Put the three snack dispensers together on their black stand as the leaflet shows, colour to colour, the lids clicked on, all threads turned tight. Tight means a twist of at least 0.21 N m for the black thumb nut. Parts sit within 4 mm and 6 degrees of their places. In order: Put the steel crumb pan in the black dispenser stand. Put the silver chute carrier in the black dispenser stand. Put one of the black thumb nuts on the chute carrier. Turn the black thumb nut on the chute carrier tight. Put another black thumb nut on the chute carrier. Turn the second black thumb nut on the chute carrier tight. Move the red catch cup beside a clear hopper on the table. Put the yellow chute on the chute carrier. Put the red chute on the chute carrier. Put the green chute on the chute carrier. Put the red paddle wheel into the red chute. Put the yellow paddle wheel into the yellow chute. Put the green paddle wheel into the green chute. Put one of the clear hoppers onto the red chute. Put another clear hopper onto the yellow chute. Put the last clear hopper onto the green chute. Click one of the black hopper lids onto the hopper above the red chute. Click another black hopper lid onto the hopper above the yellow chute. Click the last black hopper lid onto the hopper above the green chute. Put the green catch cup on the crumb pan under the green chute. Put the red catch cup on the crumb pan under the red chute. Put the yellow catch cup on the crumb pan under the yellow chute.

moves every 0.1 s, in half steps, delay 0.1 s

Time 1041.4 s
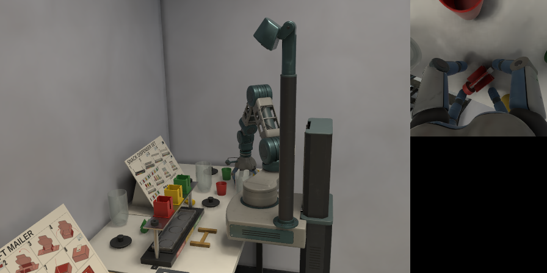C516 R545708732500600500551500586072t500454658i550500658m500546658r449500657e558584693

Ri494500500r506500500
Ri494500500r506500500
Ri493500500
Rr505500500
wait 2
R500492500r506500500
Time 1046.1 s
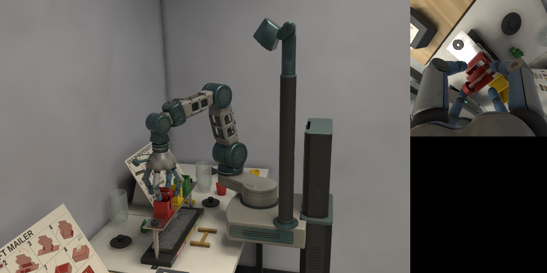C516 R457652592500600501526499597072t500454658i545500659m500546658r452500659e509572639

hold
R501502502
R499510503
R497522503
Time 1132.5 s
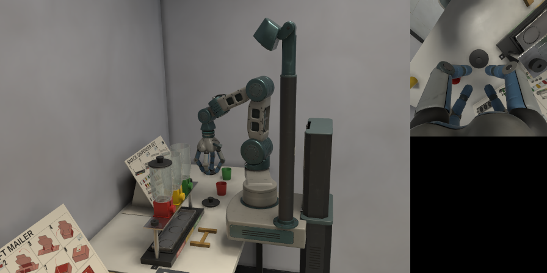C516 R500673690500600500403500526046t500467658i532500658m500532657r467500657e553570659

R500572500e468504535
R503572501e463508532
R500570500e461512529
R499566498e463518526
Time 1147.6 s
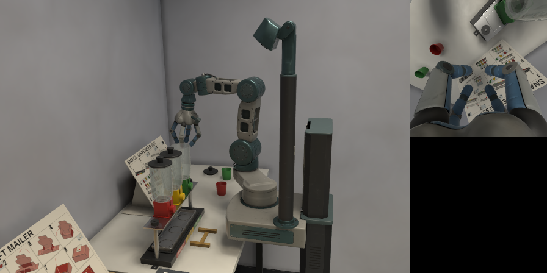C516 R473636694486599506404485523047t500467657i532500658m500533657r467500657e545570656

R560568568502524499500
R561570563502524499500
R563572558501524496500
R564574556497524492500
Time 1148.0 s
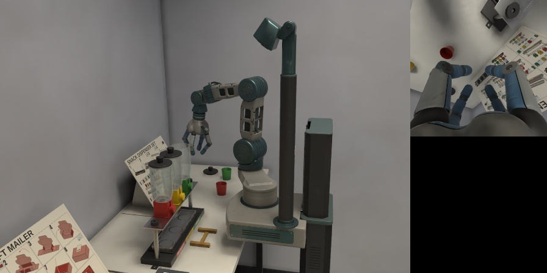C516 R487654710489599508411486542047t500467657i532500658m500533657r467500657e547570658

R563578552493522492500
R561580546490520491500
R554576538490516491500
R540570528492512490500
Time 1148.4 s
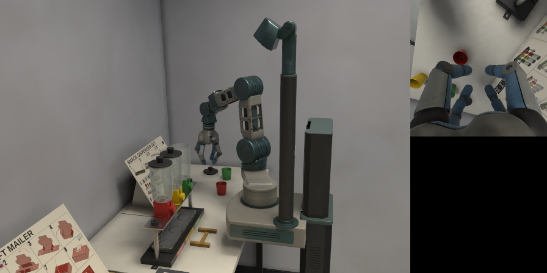C516 R500671720496600502417495556047t500467657i532500658m500533657r467500657e542571668

R525558517495508493500
R512542509497504497500
R505522502
hold
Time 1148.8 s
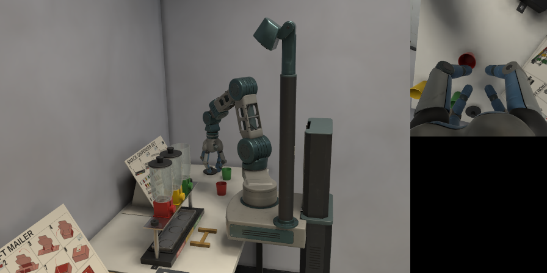C516 R504680722499600499419500559047t500467657i532500658m500533657r467500657e538572675

hold
hold
hold
hold
B504500500
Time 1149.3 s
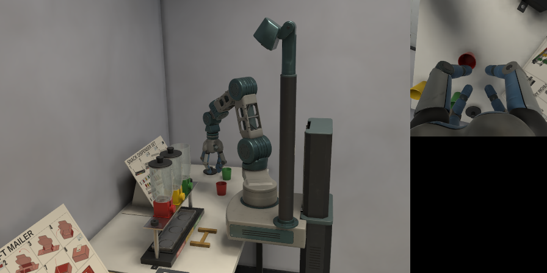C516 R504680722499600499419500559047t500467657i532500658m500533657r467500657e538572675

B516500500
B531500500
B543500499
B549500499
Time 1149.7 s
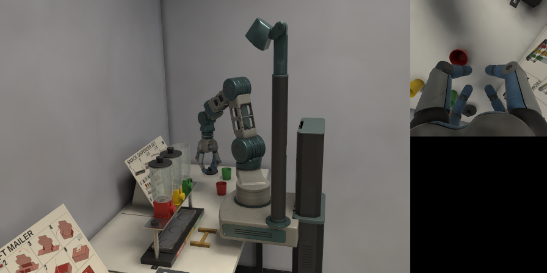C516 R492680725499600499419499559047t500467657i532500658m500533657r467500657e527572678

B548500499
B540500500
B528500500
hold
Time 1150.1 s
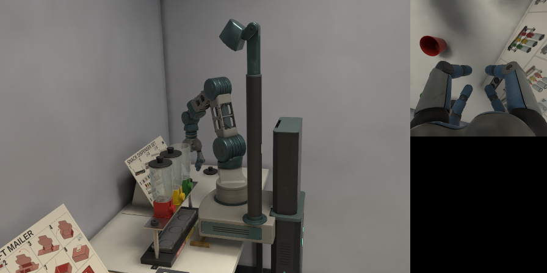C516 R475680731499600499419500559047t500467657i532500658m500533657r467500657e510572683

hold
hold
hold
hold
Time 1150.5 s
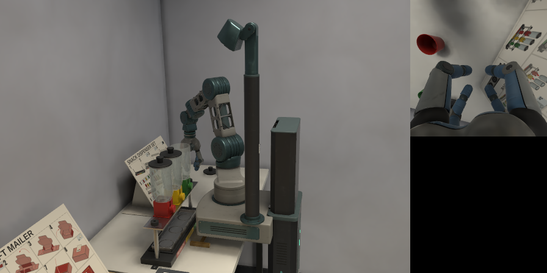C516 R475680731499600499419500559047t500467657i532500658m500533657r467500657e509572684

hold
hold
hold
R501484502
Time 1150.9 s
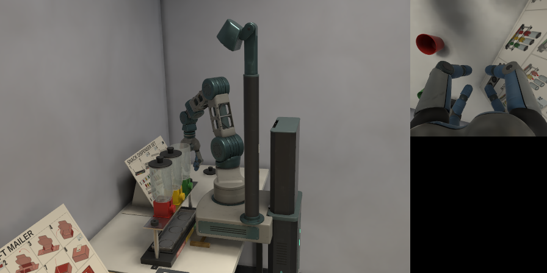C516 R475680731499600499419500559047t500467657i532500658m500533657r467500657e509572684

R502470506
R508466523500504500500
R516474543500510500500
R527486569500514500500
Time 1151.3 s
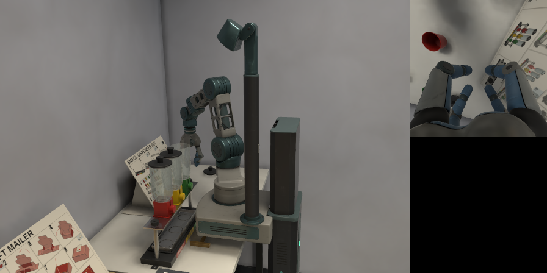C516 R477674735499600500421499562047t500467657i532500658m500533657r467500657e511572683

R533498586500516500500
R537508597500518500500
R538516601502518499500
R538522601502518499500
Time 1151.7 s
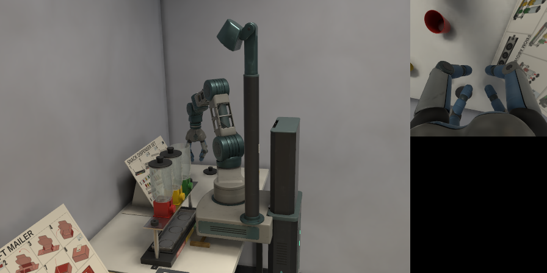C516 R483674753499600499429500570047t500467657i532500658m500533657r467500657e510575693

R538526601502520499500
R538532599502520499500
R535536598502518499500
R534542596502516499500
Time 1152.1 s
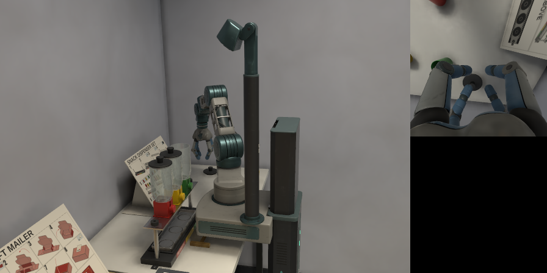C516 R491680774499600499439501580047t500467657i532500658m500533657r467500657e509585709

R532548590504516499500
R527552575504514499500
R518552557504512499500
R510548533
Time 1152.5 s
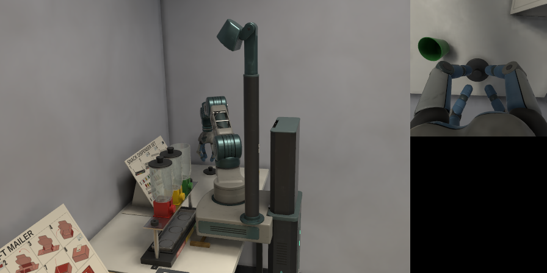C516 R499692793500600499450501586047t500467657i532500658m500533657r467500657e510604726

R502538512
R499522503
hold
hold
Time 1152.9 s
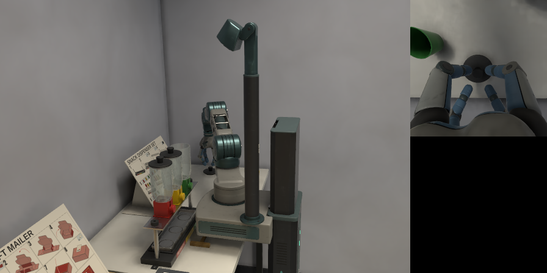C516 R499698795500600500450500587047t500467657i532500658m500533657r467500657e510608728

hold
hold
hold
R504510499
R506522498499500503500
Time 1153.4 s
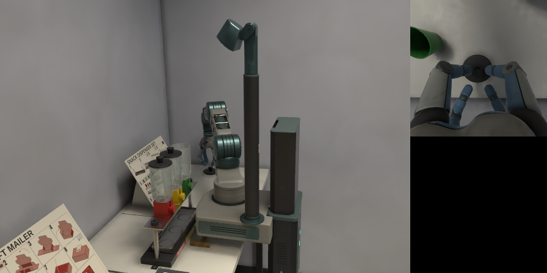C516 R499697795500600500450500587047t500467657i532500658m500533657r467500657e509608728

R506532498
R502534499
R497530499
R498520501
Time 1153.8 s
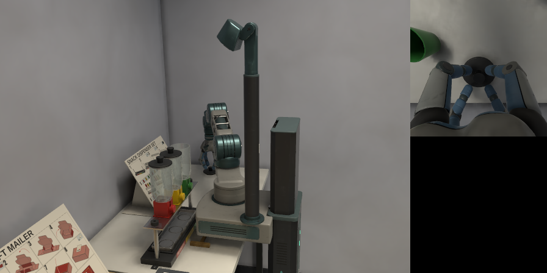C516 R500704794499600499450500587047t500467657i532500658m500533657r467500657e510611729

R500512500
hold
hold
hold
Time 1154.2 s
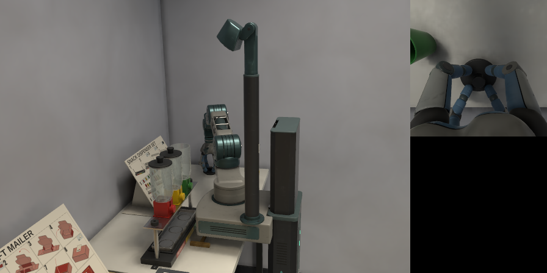C516 R499707795499600500450500587047t500467657i532500658m500533657r467500657e510612730

Rt500504501i494500500m500496501r504500501
hold
Rt500504500i494500499m500496500r504500500
Rt500506500i494500500m500494500r506500500
Rt500506500i494500500m500494500r506500500
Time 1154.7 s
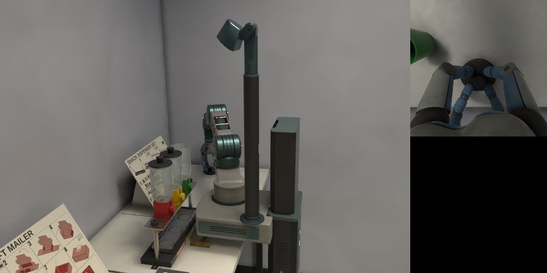C516 R500706795499600500450500587039t500472658i527500658m500529658r470500658e510612730

Rt500505500i495500500m500495500r506500500
Rt500506500i494500500m500494500r506500500
Rt500506500i494500500m500494500r506500500
Rt500505500i499500500m500495500r506500500
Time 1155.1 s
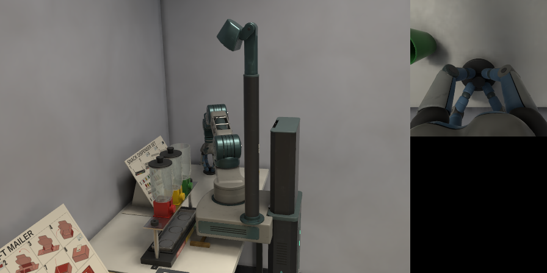C516 R499706795499600500450500587027t500478658i522500658m500524658r476500658e510612730

Rt500500499m500494499r506500499
Rt500506497i491500496m500493496r507500496
Rt500513493i478500489m500482490r517500490
Rt500519490i471500483m500475485r525500485
